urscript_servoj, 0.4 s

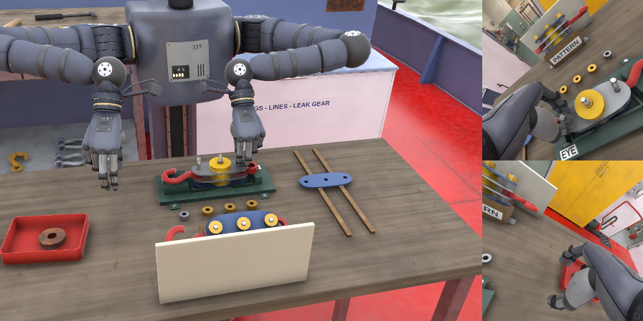R joints 120 63 -115 130 -116 81 -92, 479 -270 129, 0 0 -100, 94 -35 0, 64, tips 15 7 125, 24 86 126, 6 86 125, -10 41 66, -22 39 59. L joints 98 32 -100 133 54 -86 99, 425 51 74, 0 0 -100, -99 11 0, 14, tips 15 -30 124, 24 -57 125, 7 -60 125, -10 -43 56, -22 -41 51. Torso joints 639. Base. Camera 1387 -341 734, -78 32 -54, 35 93 4
servoj([2.0912, 1.1069, -2.0019, 2.2615, -2.0231, 1.4120, -1.5971]) # right
rq_move(84) # right
set_thumb([0.015, 0.007, 0.125]) # right
set_index([0.024, 0.086, 0.126]) # right
set_middle([0.006, 0.086, 0.125]) # right
set_ring([-0.010, 0.041, 0.066]) # right
set_little([-0.022, 0.039, 0.059]) # right
servoj([1.7097, 0.5539, -1.7430, 2.3184, 0.9455, -1.4942, 1.7229]) # left
rq_move(219) # left
set_thumb([0.015, -0.030, 0.124]) # left
set_index([0.024, -0.057, 0.125]) # left
set_middle([0.007, -0.060, 0.125]) # left
set_ring([-0.010, -0.043, 0.056]) # left
set_little([-0.022, -0.041, 0.051]) # left
set_torso([0.639])
set_base([0.000, 0.000, 0.0000])

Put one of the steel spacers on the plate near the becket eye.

rq_move(157) # right
set_thumb([0.015, 0.019, 0.125]) # right
set_index([0.024, 0.071, 0.126]) # right
set_middle([0.006, 0.072, 0.125]) # right
set_little([-0.021, 0.039, 0.059]) # right
rq_move(205) # left
set_thumb([0.016, -0.027, 0.124]) # left
set_index([0.024, -0.061, 0.125]) # left
set_middle([0.007, -0.063, 0.125]) # left
set_base([0.000, 0.000, 0.0002])
